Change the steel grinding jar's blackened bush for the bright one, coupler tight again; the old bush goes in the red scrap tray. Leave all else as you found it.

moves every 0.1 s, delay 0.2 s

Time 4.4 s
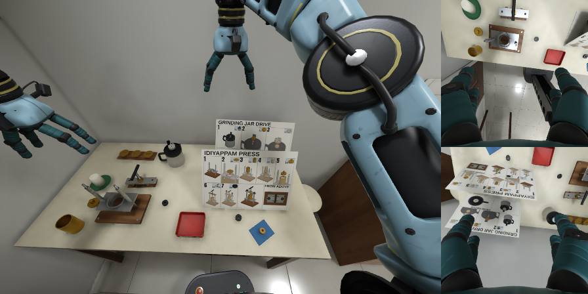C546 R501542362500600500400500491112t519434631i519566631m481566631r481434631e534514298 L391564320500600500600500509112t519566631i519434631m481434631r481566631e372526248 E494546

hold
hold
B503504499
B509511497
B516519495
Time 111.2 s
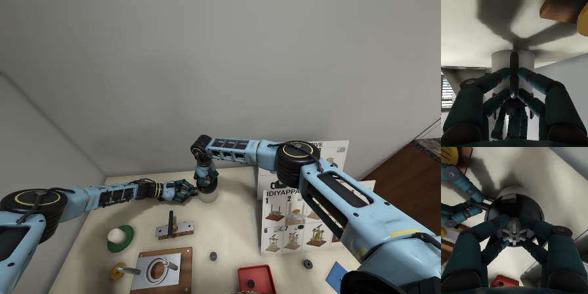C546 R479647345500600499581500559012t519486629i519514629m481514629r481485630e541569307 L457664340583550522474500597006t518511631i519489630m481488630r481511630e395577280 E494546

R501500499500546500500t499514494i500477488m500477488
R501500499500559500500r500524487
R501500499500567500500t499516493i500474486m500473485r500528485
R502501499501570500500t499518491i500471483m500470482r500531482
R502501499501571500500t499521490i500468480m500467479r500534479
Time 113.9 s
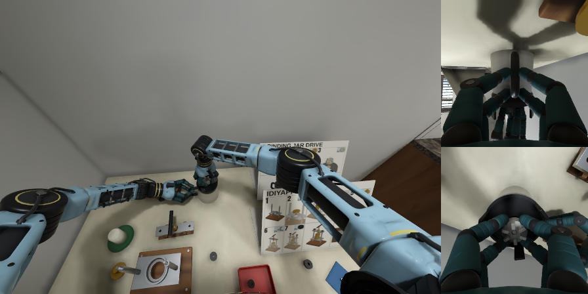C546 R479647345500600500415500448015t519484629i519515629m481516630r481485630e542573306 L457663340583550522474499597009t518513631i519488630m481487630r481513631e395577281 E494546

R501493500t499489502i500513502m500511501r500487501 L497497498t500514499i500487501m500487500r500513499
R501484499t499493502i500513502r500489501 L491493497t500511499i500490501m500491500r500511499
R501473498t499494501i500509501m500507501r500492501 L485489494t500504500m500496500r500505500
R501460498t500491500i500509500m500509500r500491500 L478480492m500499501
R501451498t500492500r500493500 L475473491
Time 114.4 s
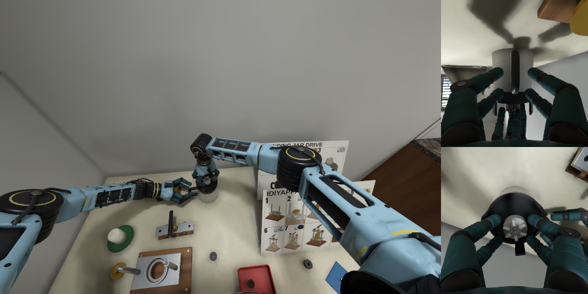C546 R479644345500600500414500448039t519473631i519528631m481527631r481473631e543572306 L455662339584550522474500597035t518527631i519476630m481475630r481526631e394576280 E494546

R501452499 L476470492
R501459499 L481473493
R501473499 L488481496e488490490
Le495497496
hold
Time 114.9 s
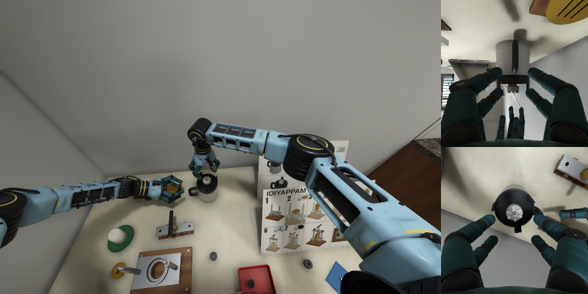C546 R478627345500600501414500448054t519465631i519535631m481535631r481465631e546564309 L446652337583550523474499597036t518527631i519475631m481474631r481526631e385568276 E494546

hold
hold
hold
hold
hold
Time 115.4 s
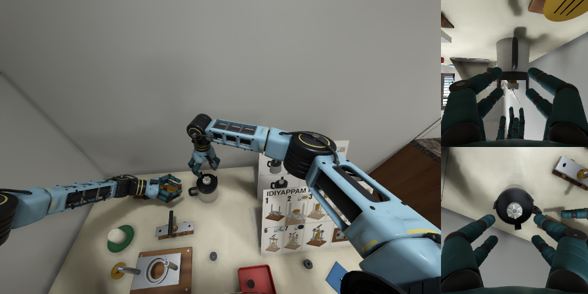C546 R478625345500600500414500448055t519465631i519535631m481535631r481465631e546563309 L445651337584550522474500597036t518527631i519475631m481474631r481526631e383567274 E494546

hold
hold
hold
hold
hold
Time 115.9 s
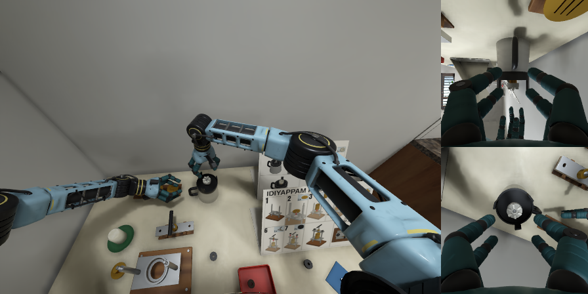C546 R478625345500600500414500448055t519465631i519535631m481535631r481465631e546563309 L445651337584550522474500597036t518527631i519475631m481474631r481526631e384567274 E494546

done
